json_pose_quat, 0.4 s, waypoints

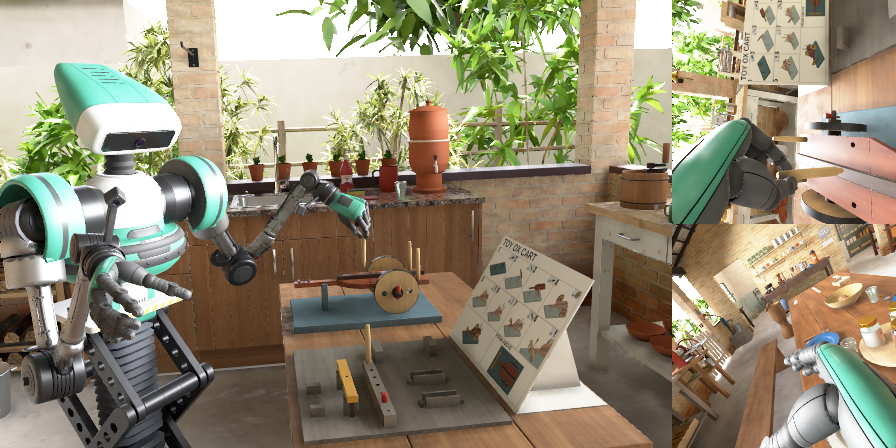R 523 -327 351, 91 23 -34, 27 -96 8, 96, tips 15 -12 123, 21 106 124, 4 106 125, -13 107 122, -28 104 102. L 303 593 244, 8 54 -84, -99 10 -3, 0, tips 15 -38 124, 16 -58 125, 7 -45 63, -10 -43 56, -22 -42 51. Base. Camera 1150 -837 603, -54 82 -19, 84 54 -4
{"right": {"position": [0.523, -0.327, 0.351], "rotation": [0.048, -0.808, -0.134, -0.571], "gripper": 0.096, "thumb": [0.015, -0.012, 0.123], "index": [0.021, 0.106, 0.124], "middle": [0.004, 0.106, 0.125], "ring": [-0.013, 0.107, 0.122], "little": [-0.028, 0.104, 0.102]}, "left": {"position": [0.303, 0.593, 0.244], "rotation": [0.222, -0.645, 0.709, 0.182], "gripper": 0.000, "thumb": [0.015, -0.038, 0.124], "index": [0.016, -0.058, 0.125], "middle": [0.007, -0.045, 0.063], "ring": [-0.010, -0.043, 0.056], "little": [-0.022, -0.042, 0.051]}, "base": [0.000, 0.000, 0.000]}

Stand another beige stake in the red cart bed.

{"left": {"position": [0.277, 0.646, 0.221], "rotation": [0.224, -0.647, 0.705, 0.186], "thumb": [0.016, -0.047, 0.121], "index": [0.017, -0.050, 0.123], "ring": [-0.010, -0.042, 0.056], "little": [-0.021, -0.041, 0.051]}}
